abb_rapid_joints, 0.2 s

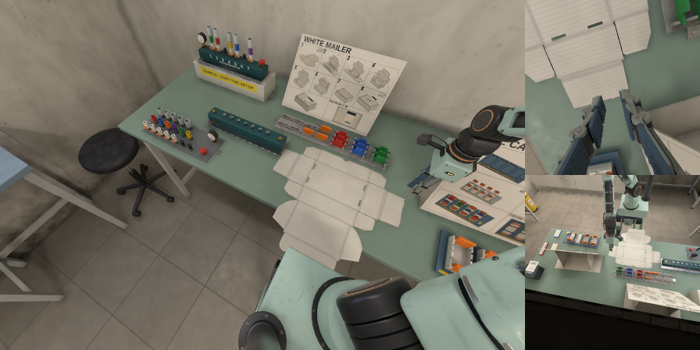R joints 44 38 38 109 -33 45 -76, 480 -113 113, -1 0 -100, 100 -3 -1, 24. Torso joints 401. Base. Camera -21 167 702, 45 25 -86, 48 -88 0
MoveAbsJ [44.1,38.2,38.5,108.9,-33.0,45.1,-75.7], vmax, fine, tool0;
g_MoveTo 24.1;
Set_torso [401.4];
Set_base [0.0,0.0,0.0];

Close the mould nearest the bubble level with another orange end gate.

MoveAbsJ [37.5,39.0,38.5,107.5,-32.9,45.7,-69.8], vmax, fine, tool0;
